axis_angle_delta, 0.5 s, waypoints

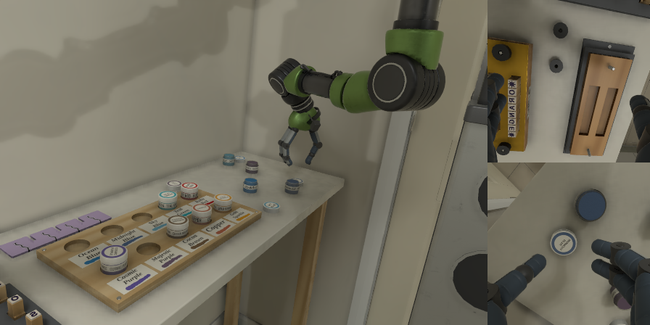R 319 -401 80, 1 2 -100, 62 78 2, 47, tips 0 -33 146, 12 32 147, -12 31 147. L 409 639 119, -7 -8 -99, -100 -5 7, 126, tips 0 75 145, 12 -74 147, -12 -74 147. Base. Camera -63 523 378, 49 -81 -31, -84 -54 8

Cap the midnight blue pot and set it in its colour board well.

right position: 0.1 -0.9 -6.5; rotation: -0.33 -0.15 -0.93 2.1; gripper: 4.7; thumb: 0.0 0.0 0.0; index: 0.0 0.0 0.0; middle: 0.0 0.0 0.0
left position: 0.0 0.0 0.0
base: 0.0 0.0 0.0
